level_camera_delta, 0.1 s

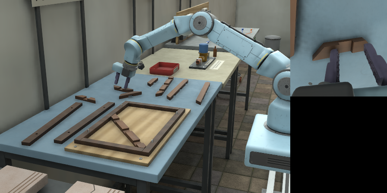R -97 501 1638, -27 96 12, -88 -29 38, 40. Base. Camera 530, 0 32 95, 100 1 0

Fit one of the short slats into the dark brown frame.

R528503518498500495500 B500500500
